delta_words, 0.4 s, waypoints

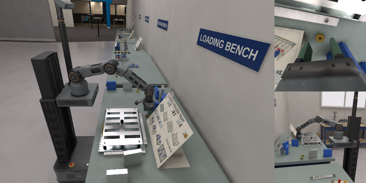R 118 722 1004, 0 100 0, -43 0 90, 53. Base. Camera 779, 2 47 88, 100 -4 0

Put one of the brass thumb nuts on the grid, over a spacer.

R down 42 near 1 close 40 B500500500
